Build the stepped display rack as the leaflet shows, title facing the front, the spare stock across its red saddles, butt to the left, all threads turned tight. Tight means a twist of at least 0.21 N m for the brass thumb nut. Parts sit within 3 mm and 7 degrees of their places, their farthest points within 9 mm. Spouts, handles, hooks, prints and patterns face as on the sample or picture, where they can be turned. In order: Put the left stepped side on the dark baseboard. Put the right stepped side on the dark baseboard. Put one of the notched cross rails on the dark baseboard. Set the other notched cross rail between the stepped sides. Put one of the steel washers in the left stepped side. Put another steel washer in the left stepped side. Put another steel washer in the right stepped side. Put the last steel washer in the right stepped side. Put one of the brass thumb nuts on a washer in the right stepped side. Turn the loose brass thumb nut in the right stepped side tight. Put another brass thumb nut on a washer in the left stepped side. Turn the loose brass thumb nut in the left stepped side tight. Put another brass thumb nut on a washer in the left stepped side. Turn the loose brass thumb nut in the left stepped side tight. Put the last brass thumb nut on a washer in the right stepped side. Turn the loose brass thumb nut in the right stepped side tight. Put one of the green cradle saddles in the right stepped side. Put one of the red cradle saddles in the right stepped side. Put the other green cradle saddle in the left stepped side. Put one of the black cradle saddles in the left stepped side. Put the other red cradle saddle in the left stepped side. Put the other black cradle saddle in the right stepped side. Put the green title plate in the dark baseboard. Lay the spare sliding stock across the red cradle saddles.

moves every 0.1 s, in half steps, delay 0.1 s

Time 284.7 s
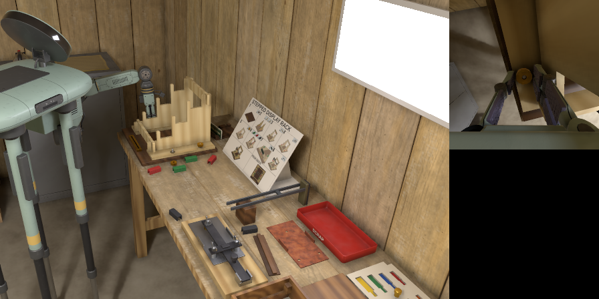C529 R418750773510599490529488405035e329707747

R500500502490392510500
R500500500489392512500
R500500500487390512500e498488498
R500500500488390510500
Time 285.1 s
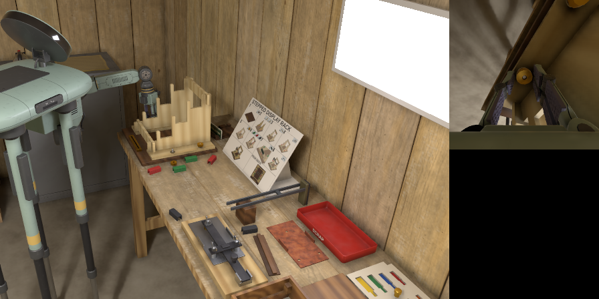C529 R418750773510599490588487455035e329703747

R500500500490388510500
R500498500489390512500
R500500500487392512500
R500502500487388512500e498484498
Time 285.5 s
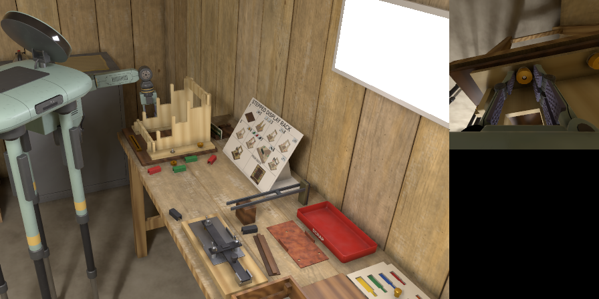C529 R418750773510599490594494535035e329700746

R500500500490388510500
R500500500490392510500
R500500500490408510500
R500500500492430507500
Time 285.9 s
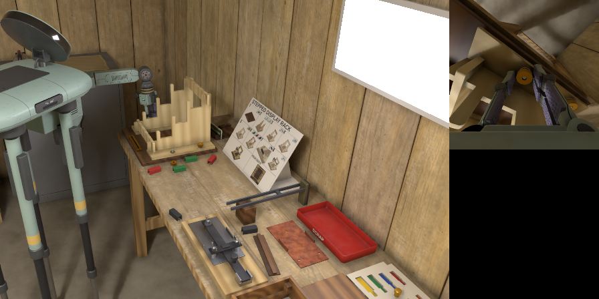C529 R418750773510599490540505591035e328695746

R500500500495460503500
hold
hold
hold
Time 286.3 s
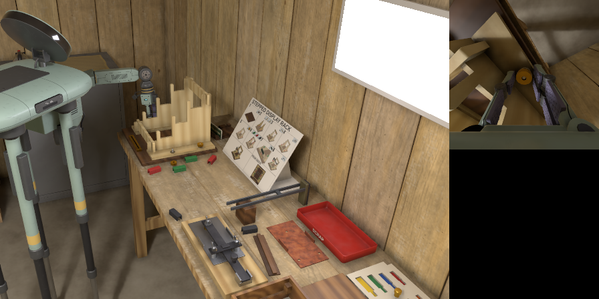C529 R418750773510599490516508598035e328693745

R500500500502508500490
R500500500502522498500
R500500500505556495500
R500500500510590492500
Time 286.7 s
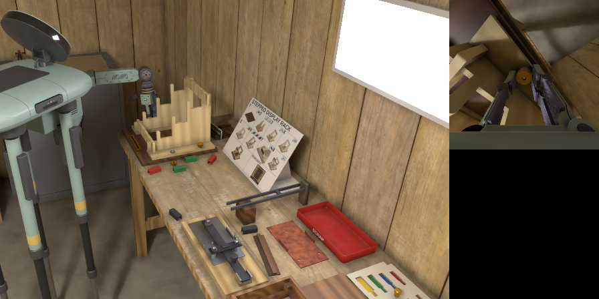C529 R418750773510599490529507596029e329693745

R502500498511606488500e499532506
R502498498511610488496
R502498498511610488500
R501498496511612488500
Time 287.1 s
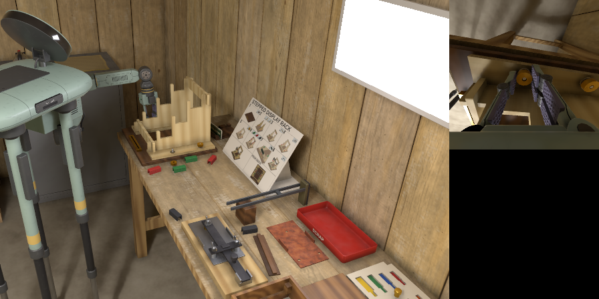C529 R418750774509599490588496548028e329699746

R501498496511612488500
R501498496511610488500
R501498496511610488500
R499498496509610488505
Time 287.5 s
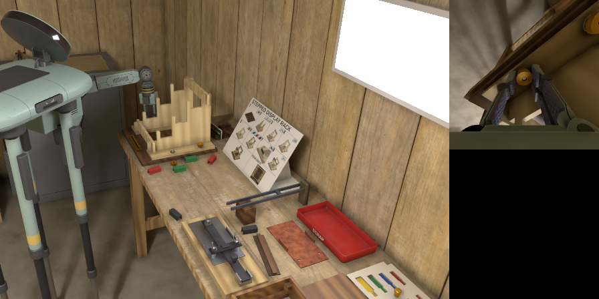C529 R419750774509599491594488468028e329702747

R498498498509612488500
R498498498509608488500
R498498498508592490500e502522502
R497500497506568493510
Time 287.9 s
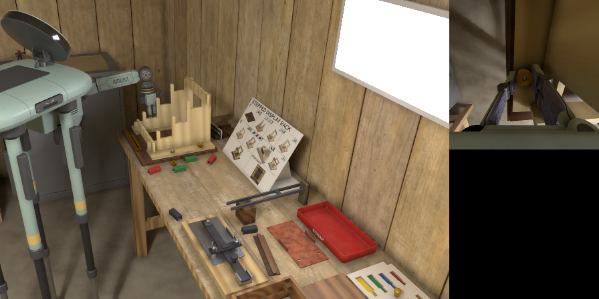C529 R419750773510599490540487409028e330706747

R497500497502530498507
R498500500500492502500
R500500500495446505500
R500500500490410508500
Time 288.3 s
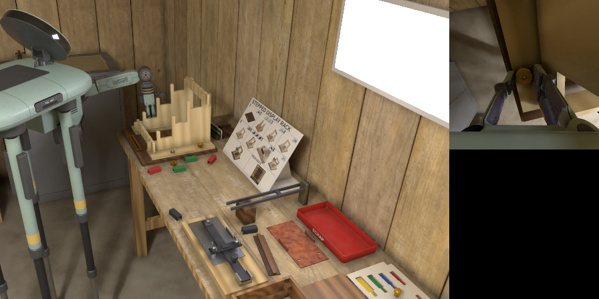C529 R418750773510599491529488405035e330708748

R500500500488394510500
R500498500487390512500
R500500500489388512500
R500500500489390512500
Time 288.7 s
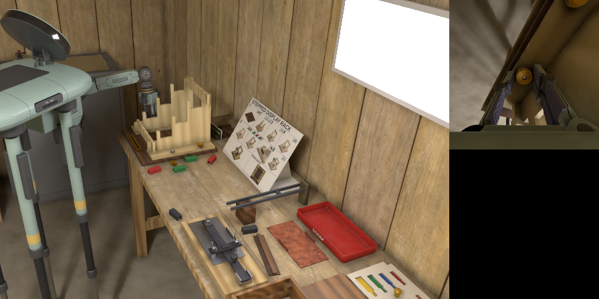C529 R418750773510599490588487455035e329704747

R500500500490390510500
R500500502490390510500
R498500500488392510500
R498500500487390512500
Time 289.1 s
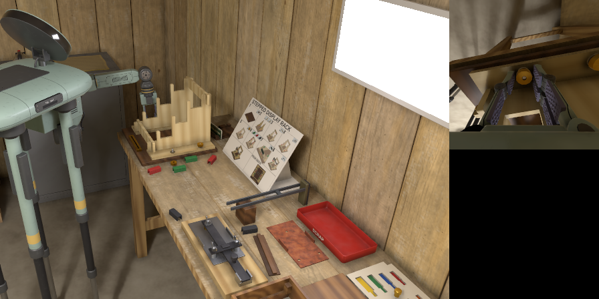C529 R419750773510599490594494535035e329700747

R500500500487388512500e501482496
R502498500490392510500
R500500500492410509500
R500498500492430507490
